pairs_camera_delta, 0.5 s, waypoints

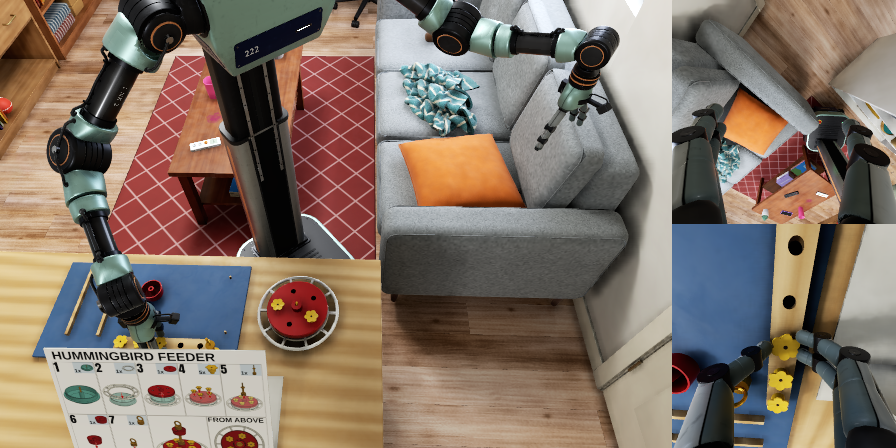R -424 281 1141, 2 59 80, 11 80 -59, 25, tips 0 -22 146, 12 21 147, -12 21 147. L 559 -233 1196, 3 59 80, -79 51 -35, 126, tips 0 75 145, 12 -74 147, -12 -74 147. Base. Camera 1111, -3 -60 -80

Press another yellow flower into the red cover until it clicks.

R: position x=+0 y=+2 z=+3 rotation rx=-0.1 ry=+0.6 rz=+0.3 grip=-25 thumb thumb_x=+0 thumb_y=+12 thumb_z=-4 index index_x=+0 index_y=-9 index_z=-3 middle middle_x=+0 middle_y=-9 middle_z=-3 | L: position x=+0 y=+0 z=+0 rotation rx=+0.1 ry=+0.0 rz=+0.0 | base forward=+0 left=+0 turn_left=+0.0
